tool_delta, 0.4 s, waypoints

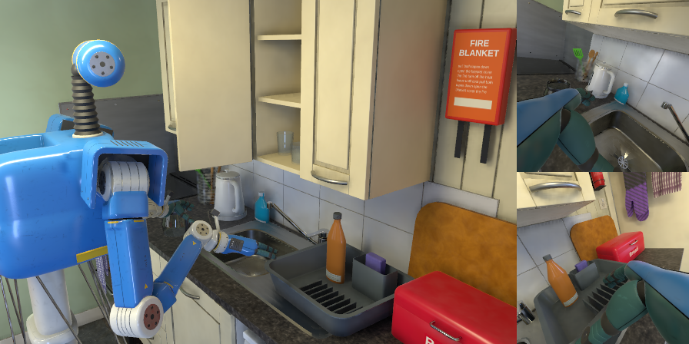R -9 650 1312, 44 54 72, 85 0 -53, 96, tips 15 -12 123, 21 106 124, 4 106 125. L -258 655 1620, 83 54 14, 17 -1 -99, 96, tips 15 36 107, 21 -130 107, 4 -130 108. Base. Camera 1766, 0 28 96, 100 2 0

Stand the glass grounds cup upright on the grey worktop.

R500500501500500499500t500500500i500500500 L500500501500500500500t500499501i500501501m500500500 B518396519
